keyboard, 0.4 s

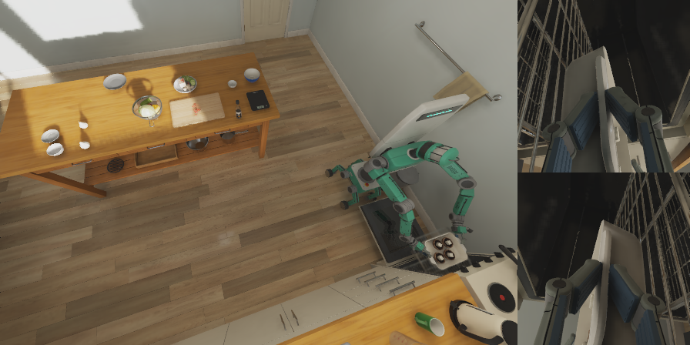R 1447 1508 -110, 70 3 -71, -2 100 2, 8. L 1770 1508 -12, -21 3 -98, -1 -100 -3, 8. Base. Camera 2128, 4 93 37, 100 -4 0

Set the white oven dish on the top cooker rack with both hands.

R> f1 w1 z19 L> f2 z19
